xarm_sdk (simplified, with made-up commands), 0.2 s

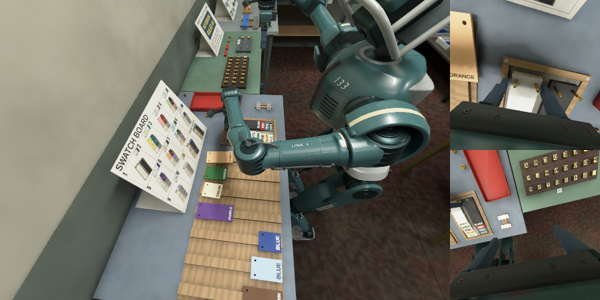R 333 -377 1088, 0 0 -100, -1 -100 0, 110. L 443 -33 827, -1 0 -100, -1 -100 0, 66. Base. Camera 361 584 1515, 12 -60 -79, -99 -13 -5
right.set_servo_cartesian([332.7, -377.2, 1087.6, 179.8, -0.1, -0.4])
right.set_gripper_position(850)
left.set_servo_cartesian([443.1, -33.3, 826.9, -179.8, 0.4, -0.3])
left.set_gripper_position(511)
base.move(0.0, 0.0, 0.0)

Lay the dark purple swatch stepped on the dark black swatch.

left.set_servo_cartesian([443.1, -33.3, 830.9, -179.8, 0.4, -0.4])
left.set_gripper_position(557)
base.move(-0.1, 0.0, 0.0)
